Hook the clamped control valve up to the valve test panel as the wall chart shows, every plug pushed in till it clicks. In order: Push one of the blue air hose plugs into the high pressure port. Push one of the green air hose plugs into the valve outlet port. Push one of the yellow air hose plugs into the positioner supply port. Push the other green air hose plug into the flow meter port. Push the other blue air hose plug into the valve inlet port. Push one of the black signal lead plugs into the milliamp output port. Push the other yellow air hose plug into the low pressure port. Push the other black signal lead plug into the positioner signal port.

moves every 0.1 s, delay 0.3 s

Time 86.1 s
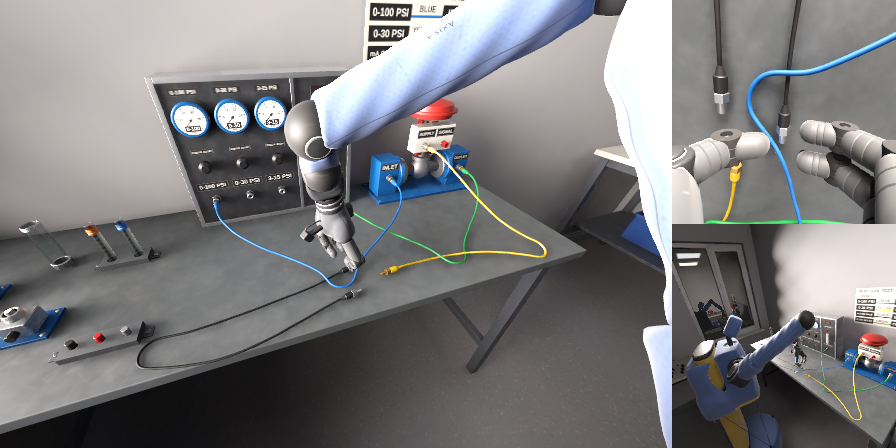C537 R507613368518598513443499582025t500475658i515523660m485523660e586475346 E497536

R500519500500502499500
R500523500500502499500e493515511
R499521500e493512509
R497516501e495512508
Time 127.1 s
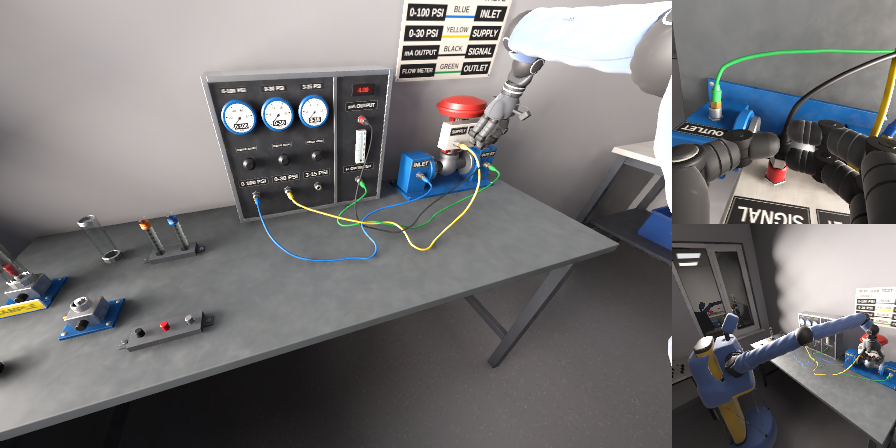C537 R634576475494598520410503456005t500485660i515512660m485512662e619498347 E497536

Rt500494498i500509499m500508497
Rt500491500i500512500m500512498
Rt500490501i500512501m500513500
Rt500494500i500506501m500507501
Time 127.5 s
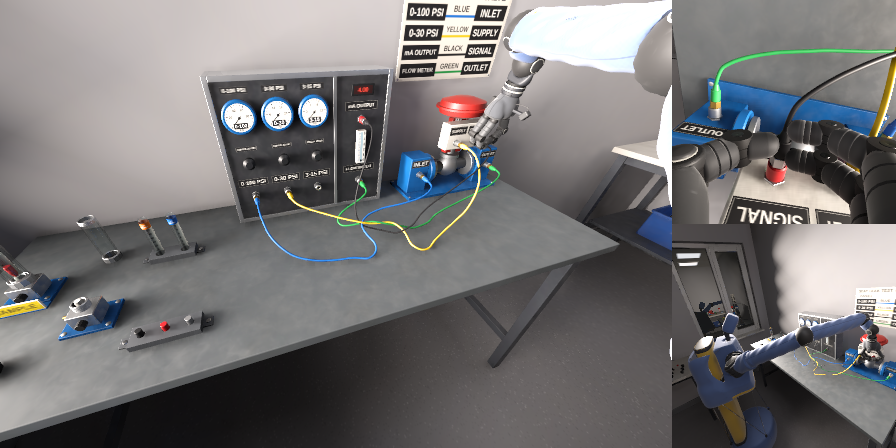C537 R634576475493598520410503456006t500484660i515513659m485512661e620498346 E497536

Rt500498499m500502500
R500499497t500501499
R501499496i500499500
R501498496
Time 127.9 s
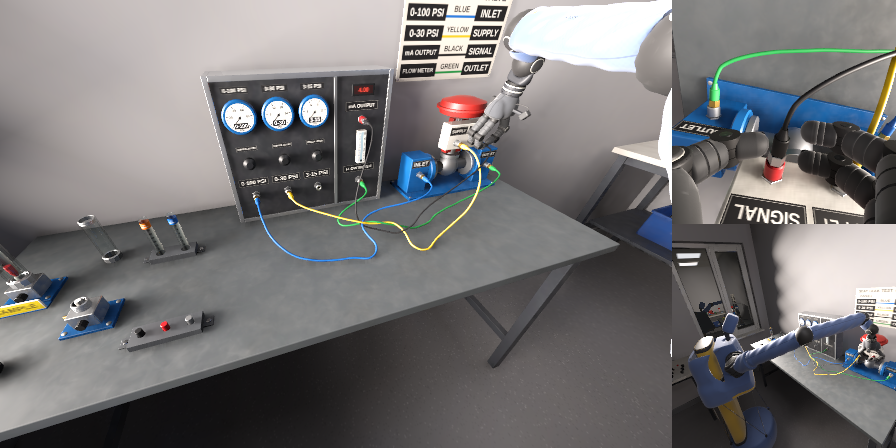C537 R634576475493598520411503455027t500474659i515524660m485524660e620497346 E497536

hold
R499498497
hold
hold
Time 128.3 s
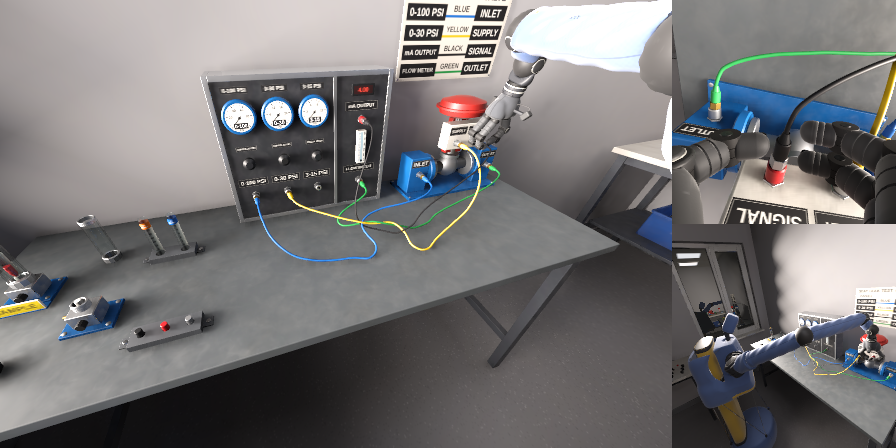C537 R634576474493598520411503455026t500475658i515523660m485524660e621497345 E497536

R503488488
R506478476
R511476462
R513483453
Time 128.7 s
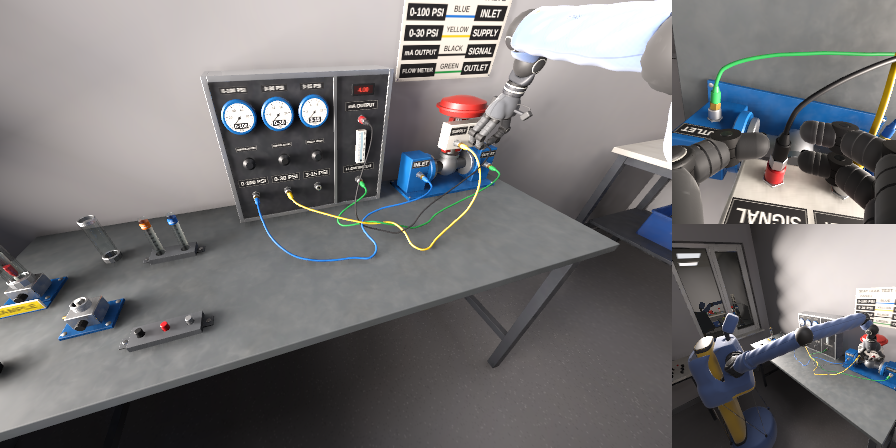C537 R634575474493598520411503455026t500475658i515523660m485524660e621497345 E497536

R515490449
R514493450e541495460
R514490451e535495462
R513483452e531496463
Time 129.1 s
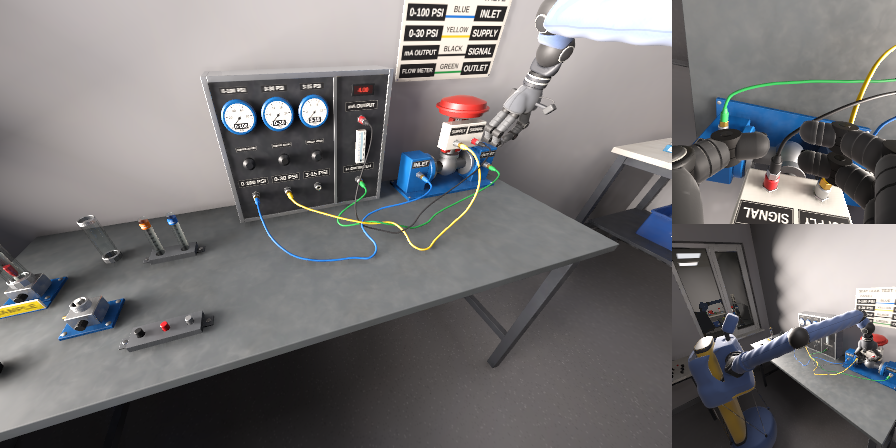C537 R641567456494598521411504456026t500475658i515523660m485524660e642489326 E497536

R513477454e526497466
R512474457e519495471
R510476465e513496477
R506480474e507496485
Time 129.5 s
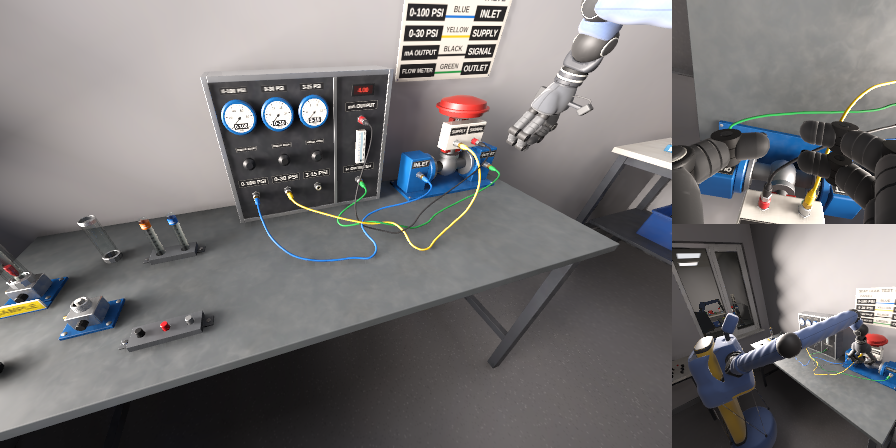C537 R647561436494597521410504456026t500475658i515523660m485524660e658486307 E497536

R503489486
hold
hold
hold
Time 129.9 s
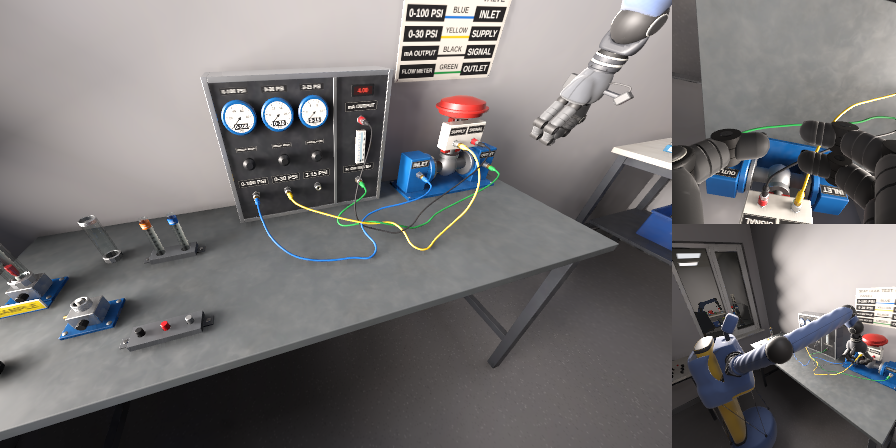C537 R650554425493597521411504455026t500475658i515523660m485524660e663484299 E497536

hold
hold
R498497499
R497496500
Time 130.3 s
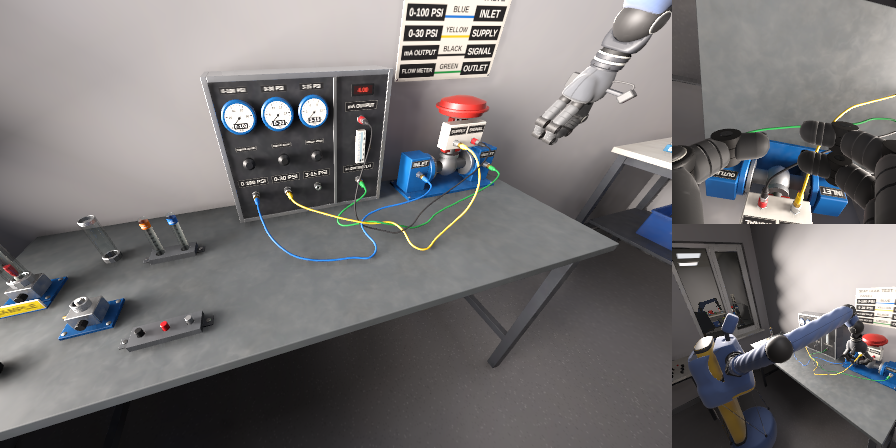C537 R650554425493598520411503455026t500475658i515523660m485524660e662484298 E497536

hold
hold
hold
hold
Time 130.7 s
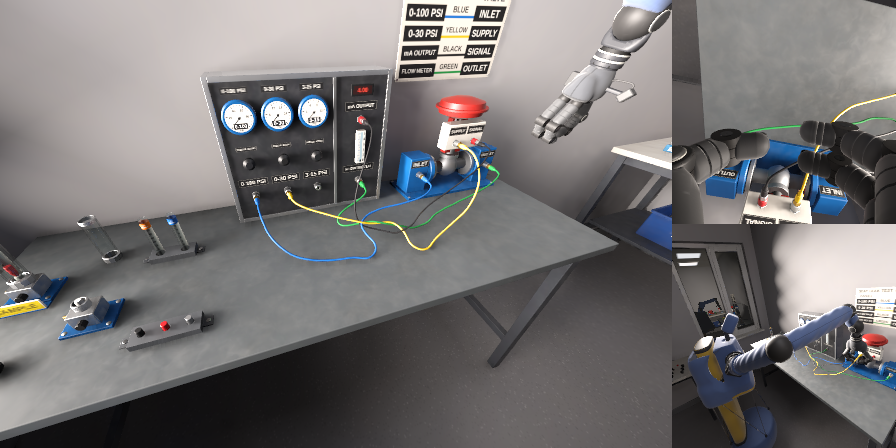C537 R650553425493598520411503455026t500475658i515523660m485524660e662483299 E497536

hold
hold
hold
hold
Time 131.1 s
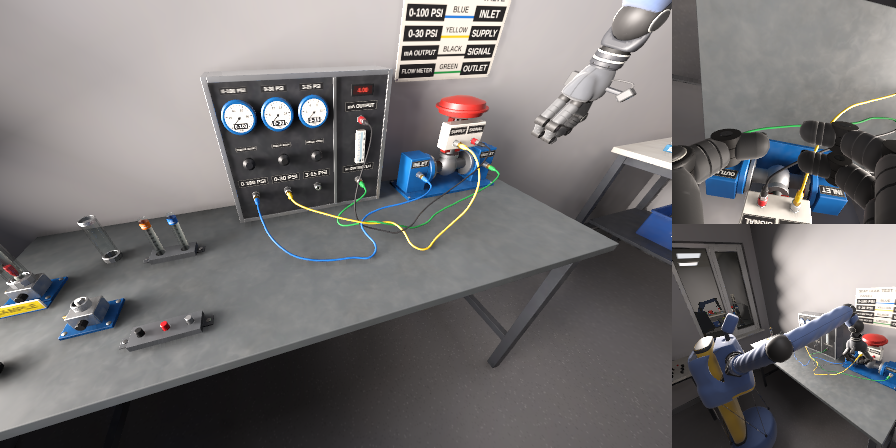C537 R650553425493598520411503455026t500475658i515523660m485524660e662483299 E497536

hold
hold
hold
hold
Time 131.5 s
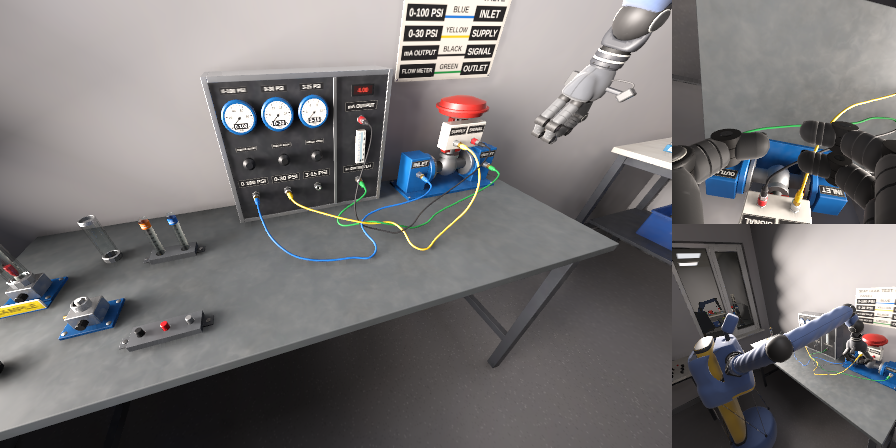C537 R650553425493598520411503455026t500475658i515523660m485524660e662483299 E497536

done
